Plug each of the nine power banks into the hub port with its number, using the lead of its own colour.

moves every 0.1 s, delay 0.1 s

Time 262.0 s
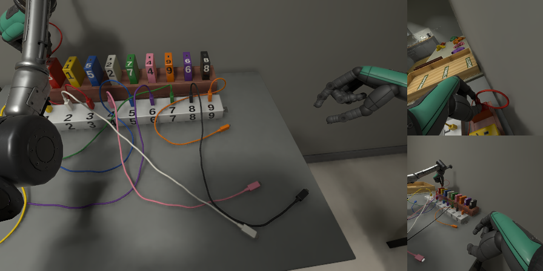C551 R565565321442582497457473586012t515527624i515567625m506544574r490540566l479539560e626518224 L400566377489595529599507515000t515463624i516443626m507455563r490457556l478458551e437554287 E492540

L499501497508501501500
L499500498505501501500
L500499499502500500500
hold
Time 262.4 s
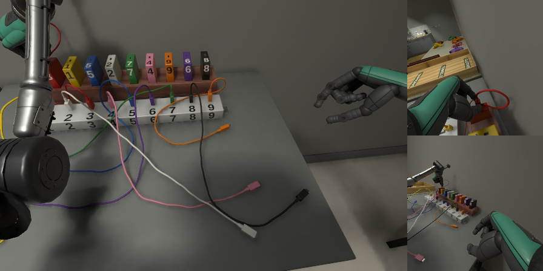C551 R565565321442582497457473586012t515527624i515567625m506544574r490540566l479539560e626518224 L400566376488592538599506515000t515463624i516443626m507455563r490457556l478458551e437561284 E492540

hold
L500500500
hold
L500500500
L500501500
L500503500
L500504499500500501500i502512496
L500504499
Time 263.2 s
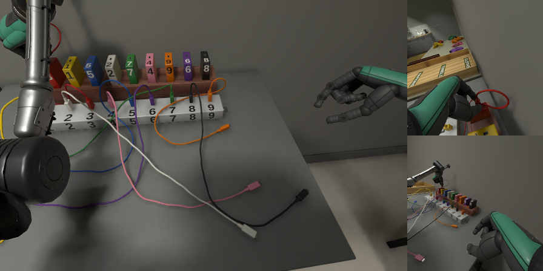C551 R565565321442582497457473586012t515527624i515567625m506544574r490540566l479539560e626518224 L400566376489592538599506515000t515463624i516443626m507455563r490457556l478458551e437562284 E492540

L500503500
L500503501501500500500i502513495
L500503501504500500500t502486495i503516494
L500503499507500501500t502484494i503518493
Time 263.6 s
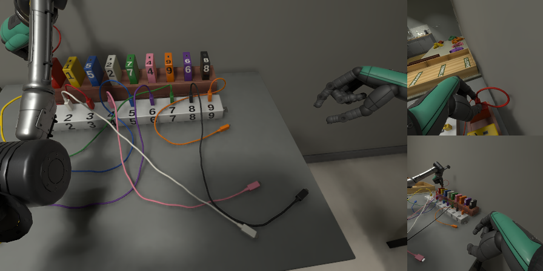C551 R565565321442582497457472586012t515527624i515567625m506544574r490540566l479539560e626519224 L400567376488591539599507515000t516463624i516443626m507455563r490457556l478458551e437563284 E492540

L500503497509500501500t502481493i504520492
L500503497509500501500t502479492i504522491e494518488
L500503498506500501500t502477491i502524489
L499503499t505478491i498524489e492505495
